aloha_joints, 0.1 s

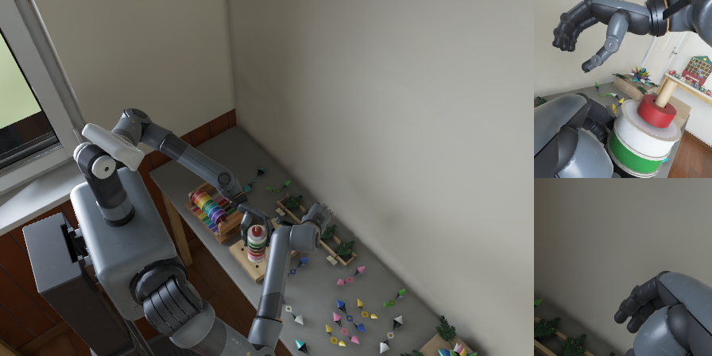R joints 20 30 -39 110 26 -50 37, 576 -10 240, 9 39 -91, 91 34 24, 43, tips 16 17 124, 26 76 125, 6 76 124, -15 77 121. L joints 27 65 -61 117 121 -20 -2, 398 25 188, -42 -75 -51, -87 49 0, 51, tips 18 -14 123, 27 -80 125, 6 -82 125, -15 -76 121. Torso joints 793. Camera 68 -662 1479, 29 55 -78, 88 -48 -1
[0.475, 1.126, -1.063, 2.048, 2.107, -0.348, -0.041, 0.53, 0.018, -0.014, 0.123, 0.027, -0.080, 0.125, 0.006, -0.082, 0.125, -0.015, -0.076, 0.121, 0.347, 0.525, -0.678, 1.917, 0.448, -0.870, 0.646, 0.45, 0.016, 0.017, 0.124, 0.026, 0.076, 0.125, 0.006, 0.076, 0.124, -0.015, 0.077, 0.121, 0.793]

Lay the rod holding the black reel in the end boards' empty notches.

[0.622, 1.237, -1.135, 2.144, 2.078, -0.314, 0.119, 0.37, 0.021, -0.054, 0.111, 0.025, -0.053, 0.119, 0.006, -0.068, 0.121, -0.015, -0.070, 0.120, 0.369, 0.452, -0.624, 1.780, 0.427, -0.774, 0.693, 0.45, 0.016, 0.016, 0.124, 0.027, 0.076, 0.125, 0.006, 0.076, 0.124, -0.015, 0.076, 0.121, 0.795]
